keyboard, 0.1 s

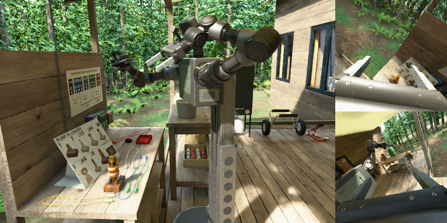R -263 52 1516, 45 7 -89, -87 26 -42, 110. L -55 33 975, -82 50 -28, -39 -15 91, 110. Base. Camera 1471, -1 23 97, 100 3 0

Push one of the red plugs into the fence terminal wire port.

B 19 0 0.0
